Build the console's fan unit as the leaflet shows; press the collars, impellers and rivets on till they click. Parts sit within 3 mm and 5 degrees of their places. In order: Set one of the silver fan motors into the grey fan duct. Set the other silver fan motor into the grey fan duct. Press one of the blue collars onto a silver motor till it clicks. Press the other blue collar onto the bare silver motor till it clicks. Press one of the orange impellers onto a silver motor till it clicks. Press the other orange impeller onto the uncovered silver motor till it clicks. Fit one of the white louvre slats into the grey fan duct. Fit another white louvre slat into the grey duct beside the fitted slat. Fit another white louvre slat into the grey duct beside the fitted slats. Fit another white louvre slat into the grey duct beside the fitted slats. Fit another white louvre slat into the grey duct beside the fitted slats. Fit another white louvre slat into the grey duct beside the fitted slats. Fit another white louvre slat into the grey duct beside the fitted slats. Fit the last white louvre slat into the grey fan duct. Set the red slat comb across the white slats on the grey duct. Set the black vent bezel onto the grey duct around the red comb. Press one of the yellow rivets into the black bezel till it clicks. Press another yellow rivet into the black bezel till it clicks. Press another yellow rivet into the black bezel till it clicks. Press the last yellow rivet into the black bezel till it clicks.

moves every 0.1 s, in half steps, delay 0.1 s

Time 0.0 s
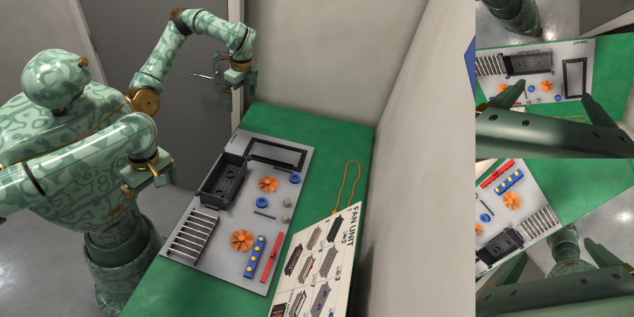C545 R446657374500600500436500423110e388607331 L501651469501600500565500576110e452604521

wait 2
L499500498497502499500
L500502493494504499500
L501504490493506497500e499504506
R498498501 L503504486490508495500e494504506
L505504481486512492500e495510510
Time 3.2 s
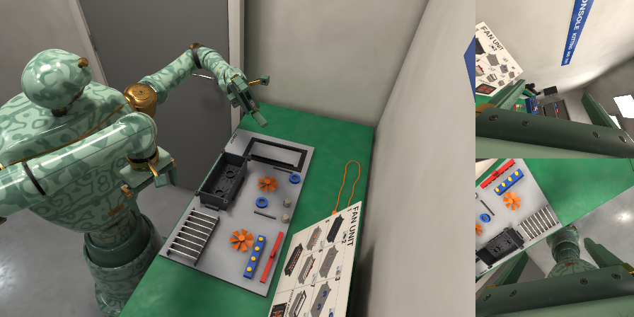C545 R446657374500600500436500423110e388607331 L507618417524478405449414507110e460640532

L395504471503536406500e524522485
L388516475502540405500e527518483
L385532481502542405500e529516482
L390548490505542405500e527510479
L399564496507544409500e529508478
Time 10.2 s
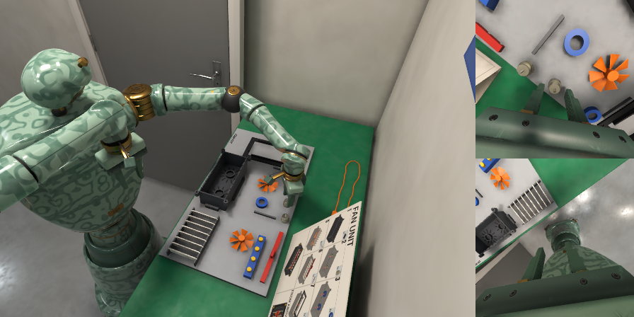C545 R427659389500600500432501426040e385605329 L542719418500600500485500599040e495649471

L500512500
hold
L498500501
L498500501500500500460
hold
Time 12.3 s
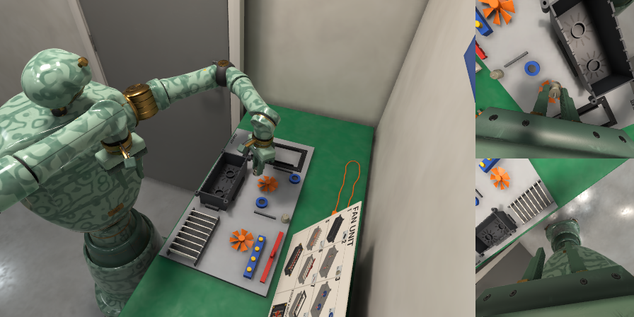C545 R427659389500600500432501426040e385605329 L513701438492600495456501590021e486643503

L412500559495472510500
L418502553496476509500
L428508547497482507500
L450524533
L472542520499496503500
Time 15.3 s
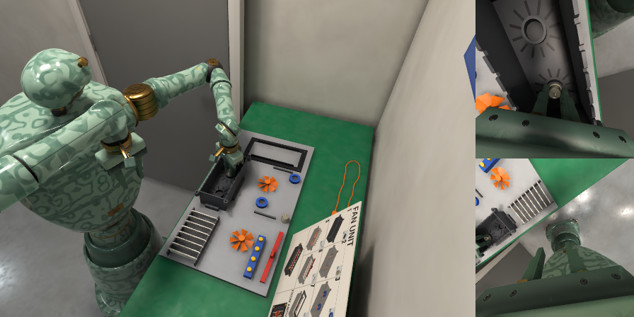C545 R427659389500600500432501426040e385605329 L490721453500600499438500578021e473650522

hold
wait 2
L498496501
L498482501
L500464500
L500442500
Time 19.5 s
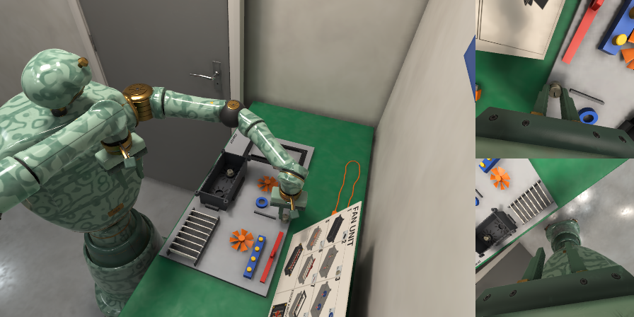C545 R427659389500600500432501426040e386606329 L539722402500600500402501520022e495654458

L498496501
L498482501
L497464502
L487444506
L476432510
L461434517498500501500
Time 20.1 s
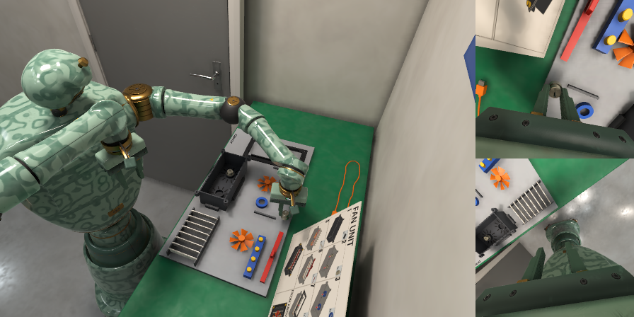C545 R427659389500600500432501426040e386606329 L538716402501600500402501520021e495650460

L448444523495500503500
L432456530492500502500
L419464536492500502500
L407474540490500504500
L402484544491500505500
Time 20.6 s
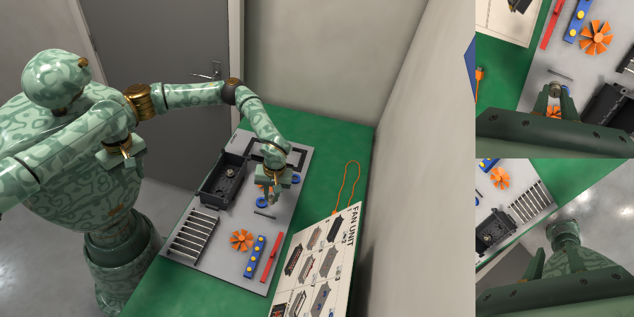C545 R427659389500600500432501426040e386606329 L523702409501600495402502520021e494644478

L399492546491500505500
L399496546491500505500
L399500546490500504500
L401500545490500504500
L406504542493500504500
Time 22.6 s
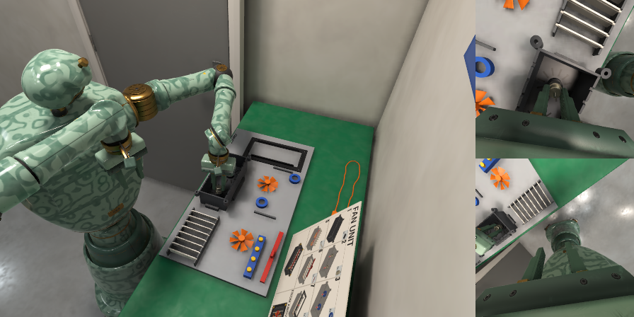C545 R427659389500600500432501426040e386606329 L480716429497598483402500520021e482650510

L498512501
L499508503
L500504504503500501500
L499502503504500500500
L500502500511500498500
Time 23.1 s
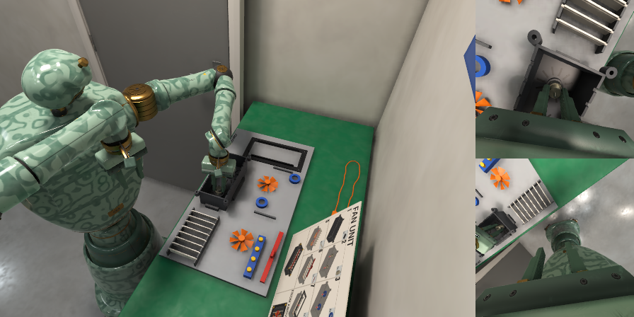C545 R427659389500600500432501426040e386606329 L480719430496599484402500520021e482651510

L499504498517500497500
L498506497518500496500
L498506497518500496500
L499508498512500497500
L499508498508500498500
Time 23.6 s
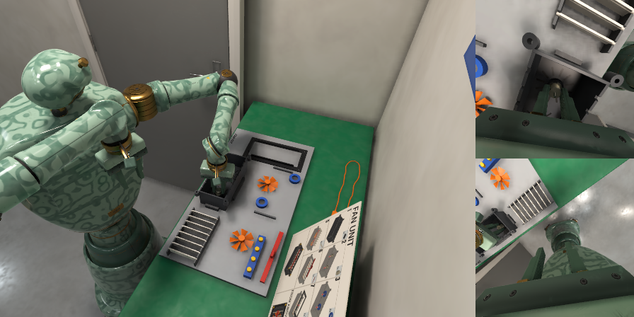C545 R427659389500600500432500426040e386606329 L480720429500600498402500520021e487651502

hold
hold
hold
L498500501499500503513
hold
L498500501500500500500
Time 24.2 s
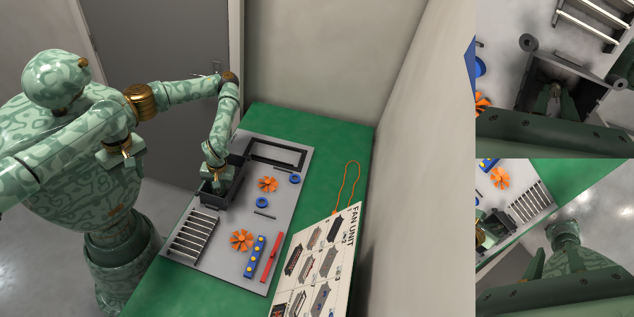C545 R427659389500600500432501426040e386606329 L480721429500600500402500520023e488651500

hold
L499488498
L499472498
L499448498
L500422500
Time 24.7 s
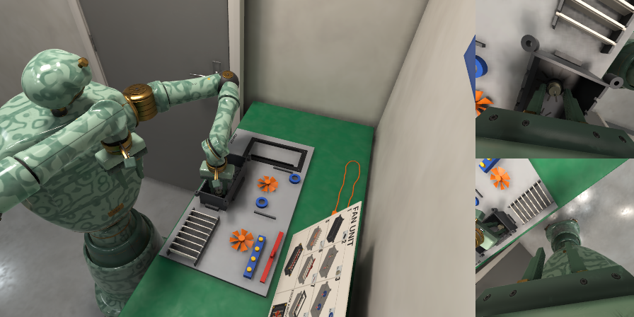C545 R427659389500600500432501426040e386606329 L480719429500600500402500520034e488651500

L506414499
L514422496
L537444491500500500526
L569468483
L594488477
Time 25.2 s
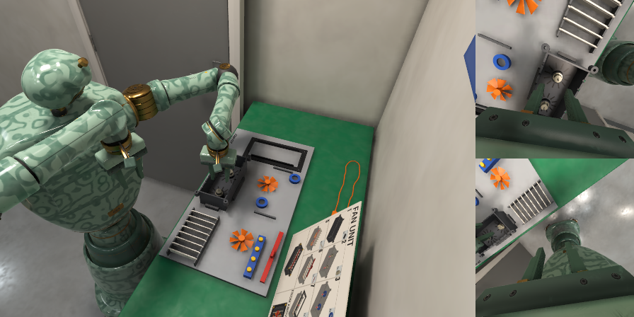C545 R427659389500600500432501426040e386606329 L484701428500600500402500520055e488645501

L605500476
L603510477
L594522477e514496461
L578540482
L562556486
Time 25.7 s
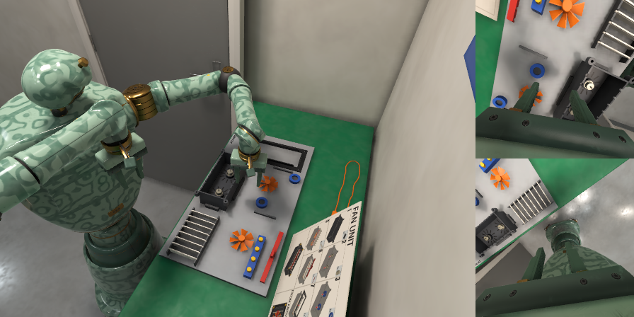C545 R427659389501600500432501426040e386606329 L511702421499600499402499520060e492644490

L544570492
L527572495
L512562500
L503544501
L500526500
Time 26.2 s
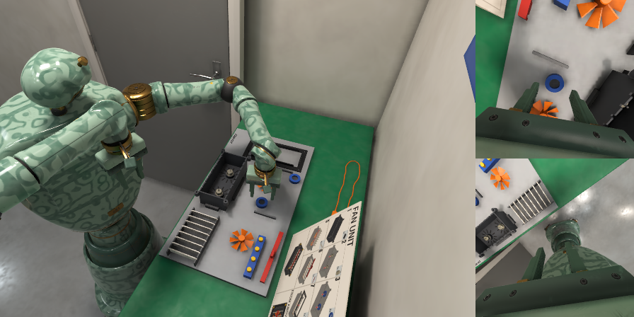C545 R427659389500600500432501426040e386606329 L519717420500600500402500520060e493649486

hold
hold
hold
L498508501
L497518502
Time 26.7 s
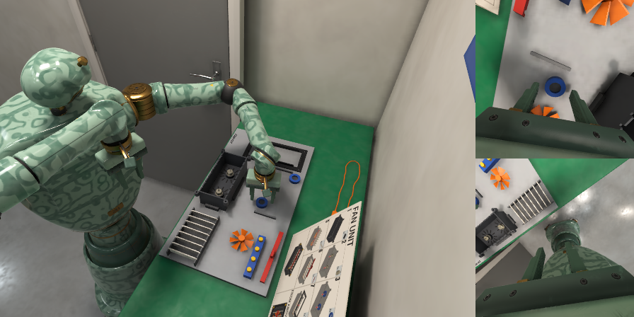C545 R427659389500600500432501426040e386606329 L519720419500600499402500520060e493651485

L498522501
L498518501
L497512499
L500506500
L500502500
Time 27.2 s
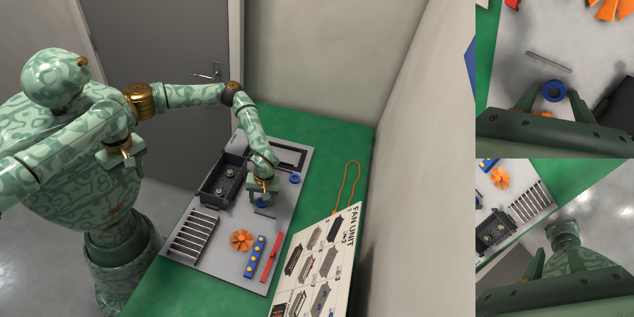C545 R427659389500600500432501426040e386606329 L519725419500600499402500520060e493653485

hold
hold
L500498500502500499460
L500498500502500499460
L500498500500500500460
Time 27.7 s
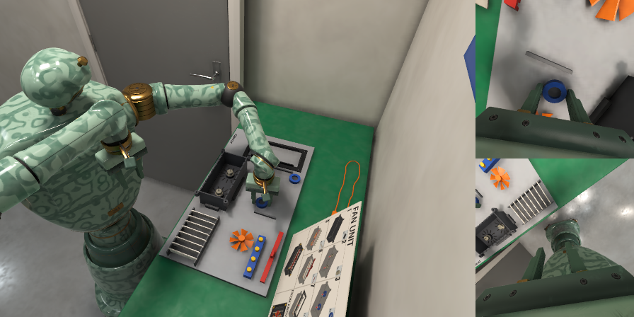C545 R427659389500600500432501426040e386606329 L519725419500600500402500520041e493653485

L498498501500500500490
L498496501500500500490
L498484501500500500490
L497466499
L491444501500498500500
L483428503500496500500
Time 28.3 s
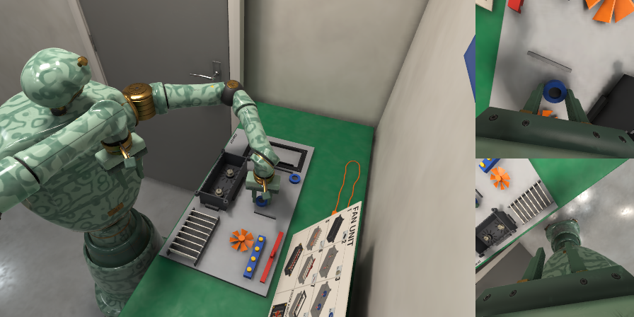C545 R427659389500600500432501426040e386606329 L519722419500600500402500520041e493651485

L471426506501486502500
L457434510501476502500
L443450514501472502500
L431462517500470500500
L420478519500468500500
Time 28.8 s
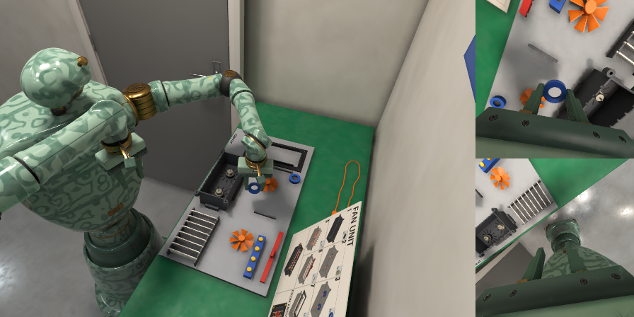C545 R427659389500600500432501426040e386606329 L510705422500600500400500505041e491645491

L411490520499464503500
L408500522499464503500
L408506522501466502500
L420516519501474502500
L438528514501484502500
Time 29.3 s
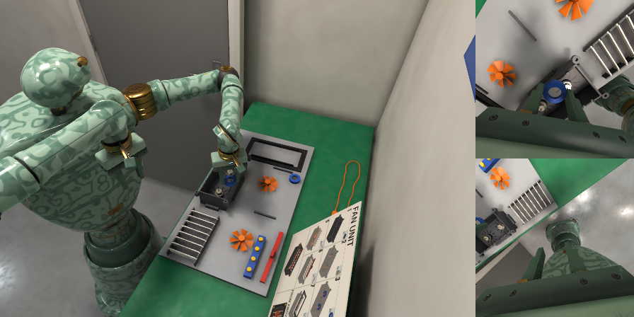C545 R427659389500600500432501426040e386606329 L487703428501600500404501473041e488647500

L465542508
L484550505
L497542502
L498528501
hold
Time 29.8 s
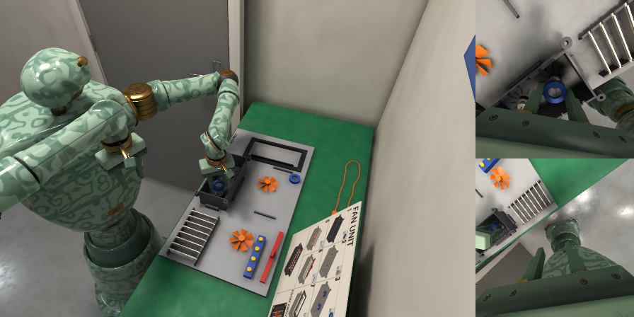C545 R427659389500600500432501426040e386606329 L480713429500600500405500469041e488650501

L498504501
L500500500
hold
hold
hold
L498508501
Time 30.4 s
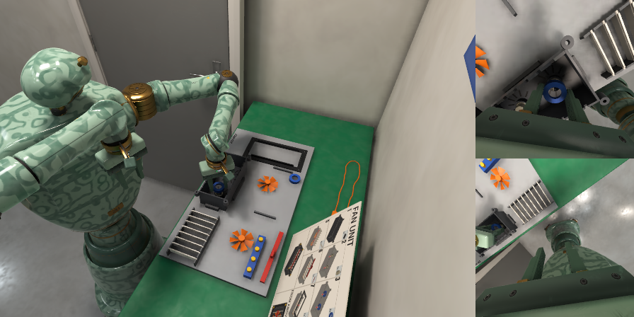C545 R427659389500600500432501426040e386606329 L480715429500600500405500469041e488651501

L498516501
L500520500
L500518500e502500496
L498514501
L498510501
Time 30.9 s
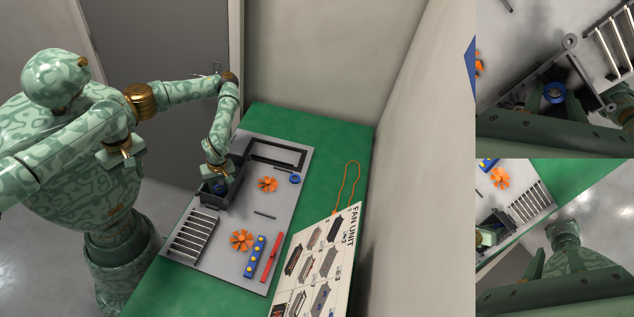C545 R427659389500600500432501426040e386606329 L480719429500600500405500469041e488652500

L498510501
L498510501
hold
hold
hold
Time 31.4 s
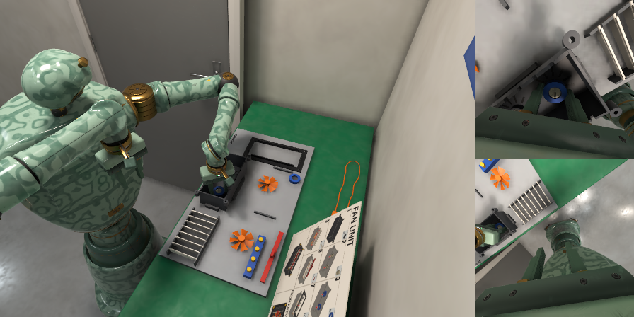C545 R427659389500600500432501426040e386606329 L480721429500600500405500469041e488652500

L500502500
L500506500
L500510500
L498510501
L498512501
L498516501
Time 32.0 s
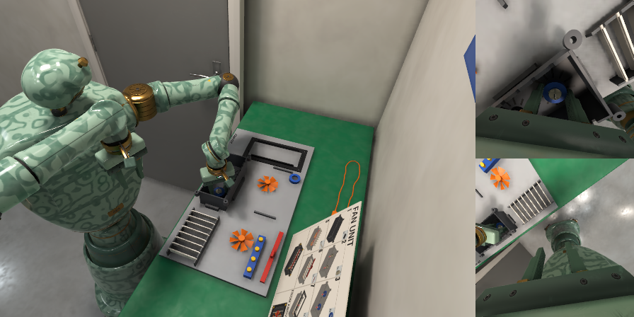C545 R427659389501600500432501426040e386606329 L480722429500600500405500469041e488653500

L498520501
L498522501
L498524501
L498522501
L498518501
L498512501
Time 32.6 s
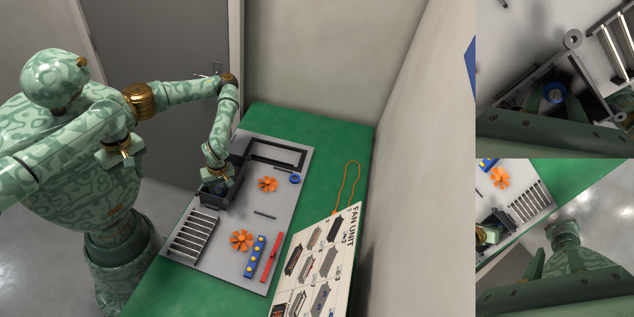C545 R427659389501600500432501426040e386606329 L480723429500600500405500469041e488653499

L498504501
L498498501
L498494501
L498490501
hold
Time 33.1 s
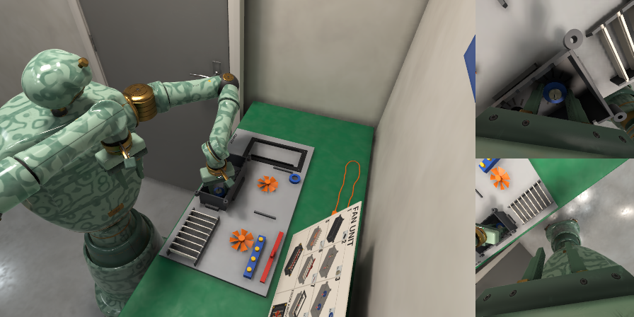C545 R427659389500600500432501426040e386606329 L480723429500600500405500469041e488653500

hold
hold
L500502500
L500504500
L498504501
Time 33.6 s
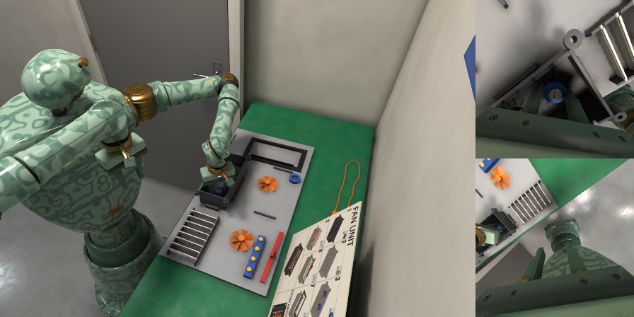C545 R427659389500600500432501426040e386606329 L480722429499600500405499469041e488653500

L498500501500500500513
hold
hold
hold
L499496498
L499482498
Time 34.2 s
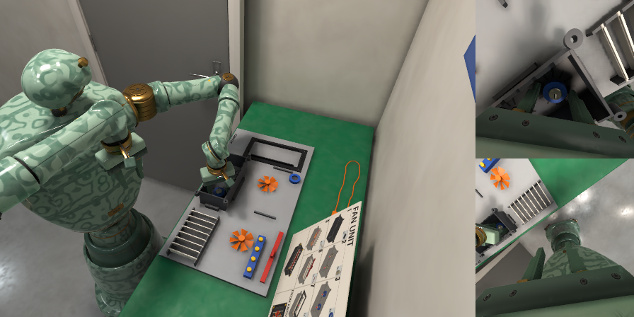C545 R427659389500600500432501426040e386606329 L480723429500600500405500469054e488653500

L500464500
L498436501
L500416500
L506412501
L517424504500498500506
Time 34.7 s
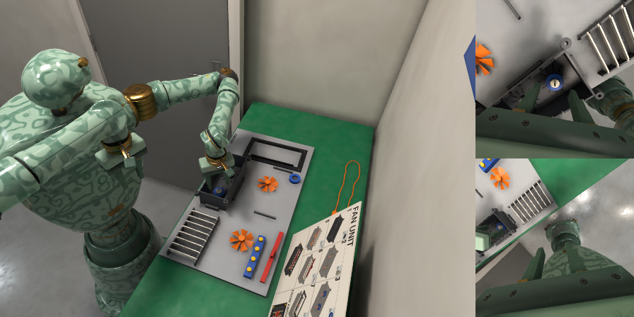C545 R427659389500600500432501426040e386606329 L480708429500600500405500469054e488649501

L544448510
L573472519
L594488527
L603496530
L608500530
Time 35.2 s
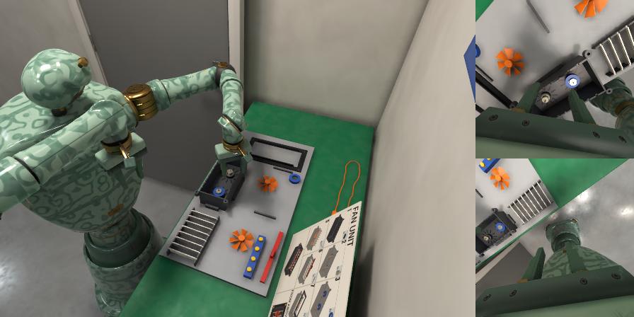C545 R427659389500600500432501426040e386606329 L497699433499600499405499468060e486646505

L610500531
L609502532e508490486
L608504530
L608506530
L607514528
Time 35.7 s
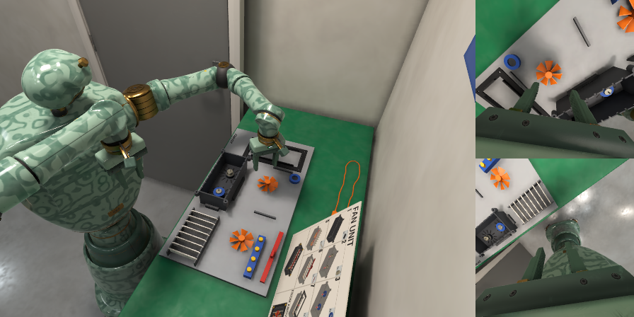C545 R427659389501600500432501426040e386606329 L525699441499600499405499468060e486644503

L601524527
L590534524
L575546522
L558556518
L540562511
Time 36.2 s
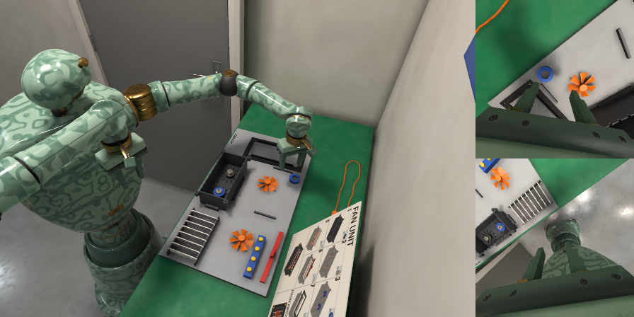C545 R427659389501600500432501426040e386606329 L548707447499600499405499468060e491646493

L525562506
L511550503
L503532501
L498516501
L498504501502500499500
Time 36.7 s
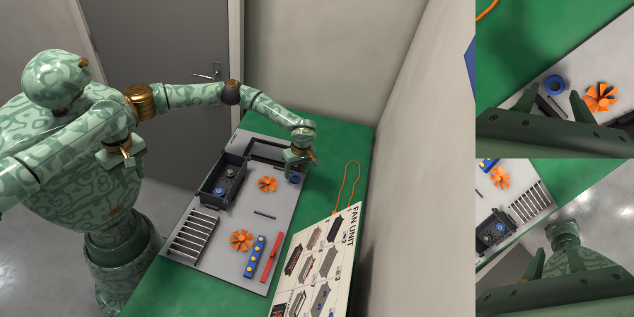C545 R427659389500600500432501426040e386606329 L553719448500600499405499468060e493652487

hold
hold
L501510497
L502520496499502498500
L501522497
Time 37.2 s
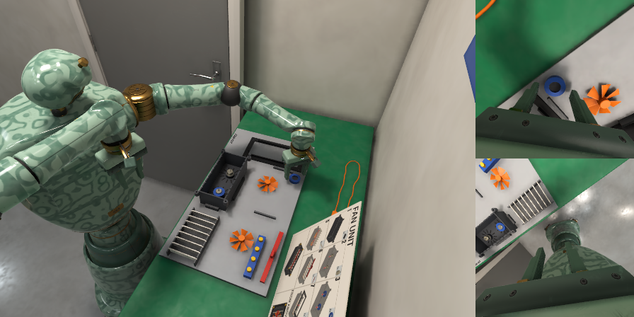C545 R427659389500600500432501426040e386606329 L553721448500600500405500468060e493653486

L499518498
L500512500
L500508500
hold
hold
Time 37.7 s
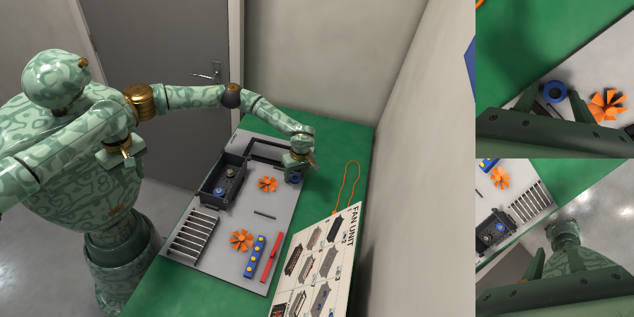C545 R427659389500600500432501426040e386606329 L553725447500600499405500469060e493655485

L498498501500500500460
L498498501500500500460
L498498501500500500460
L500498500500500500490
L500496500500500500490
L497482499500500500490
